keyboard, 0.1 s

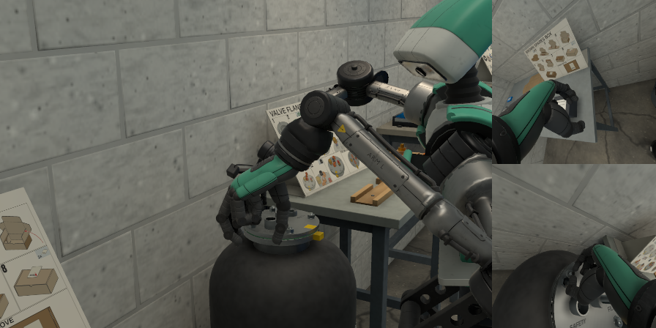R -2 533 1426, 0 100 0, -44 0 90, 3, tips 18 33 106, 19 58 108, 6 44 74, -10 40 66, -22 39 59. L 8 336 834, 1 100 1, 99 -1 -16, 44, tips 15 -17 125, 24 -76 125, 6 -77 125, -10 -40 66, -22 -39 60. Base. Camera 567, -1 26 97, 100 3 0

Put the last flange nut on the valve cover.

R> x3 thumb 0 1 0 index 0 -1 0 L> x1
